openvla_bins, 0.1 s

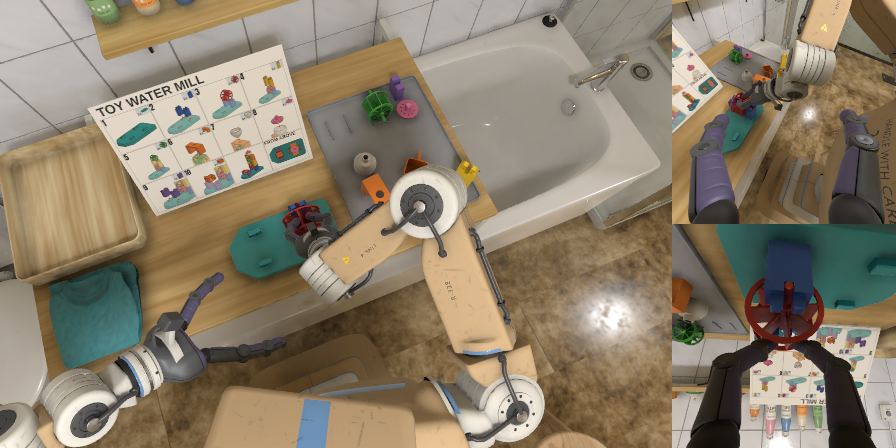R -71 -9 962, -31 -39 87, -90 41 -13, 12, tips 0 -15 146, 0 14 146. L -138 130 659, 67 -34 66, 70 58 -42, 126, tips 0 75 146, 0 -74 147. Base. Camera 1880, 0 -32 -95

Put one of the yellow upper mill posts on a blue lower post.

131 130 121 128 128 128 24 128 128 128 128 128 128 128 128 128 128 128 128 255 128 128 128 128 128 128 128 128 128
